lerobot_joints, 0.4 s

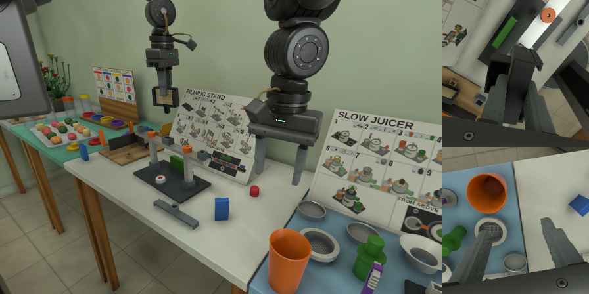R joints 110 55 -123 121 -70 1 134, 433 -376 234, 0 0 -100, -32 95 0, 60. L joints 114 8 -108 114 -68 16 -41, 438 58 317, 0 0 -100, -83 -56 0, 20. Torso joints 846. Base. Camera 109 -587 448, 60 69 -41, 76 -64 2
{"right_j1.pos": 110.2, "right_j2.pos": 54.6, "right_j3.pos": -123.1, "right_j4.pos": 120.8, "right_j5.pos": -70.2, "right_j6.pos": 1.4, "right_j7.pos": 134.4, "right_grip.pos": 54, "left_j1.pos": 113.9, "left_j2.pos": 8.2, "left_j3.pos": -107.6, "left_j4.pos": 113.9, "left_j5.pos": -67.8, "left_j6.pos": 15.9, "left_j7.pos": -40.6, "left_grip.pos": 18, "t1.pos": 846.3, "forward.pos": 0.0, "left.pos": 0.0, "turn_left.pos": 0.0}

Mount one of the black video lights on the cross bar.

{"right_j1.pos": 110.2, "right_j2.pos": 54.6, "right_j3.pos": -123.1, "right_j4.pos": 120.8, "right_j5.pos": -70.2, "right_j6.pos": 1.5, "right_j7.pos": 134.4, "right_grip.pos": 54, "left_j1.pos": 112.2, "left_j2.pos": -7.3, "left_j3.pos": -110.1, "left_j4.pos": 96.0, "left_j5.pos": -64.6, "left_j6.pos": 19.2, "left_j7.pos": -59.8, "left_grip.pos": 14, "t1.pos": 846.1, "forward.pos": 0.0, "left.pos": 0.0, "turn_left.pos": 0.0}
